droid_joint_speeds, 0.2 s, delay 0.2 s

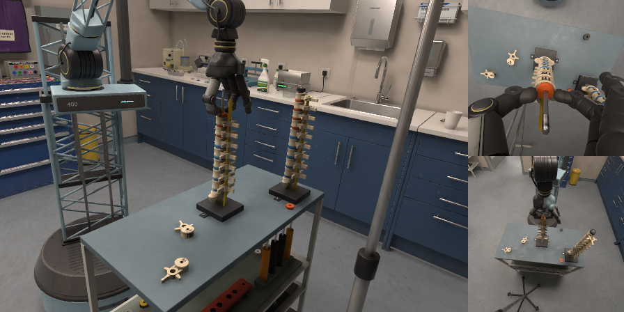R joints -17 33 12 89 -6 59 -86, 707 312 332, -1 1 -100, -44 90 2, 25, tips 0 -26 158, 30 101 174, 0 22 160, -30 100 174. Torso joints 570. Camera 1521 -140 557, -79 49 -36, 50 86 6

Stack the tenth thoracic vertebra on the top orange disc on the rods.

[0.00, 0.00, 0.00, 0.00, 0.00, 0.00, 0.00, 0.70, 0.000, -0.015, 0.000, 0.000, 0.030, -0.024, 0.000, 0.011, 0.000, 0.000, 0.035, -0.030, 0.000]
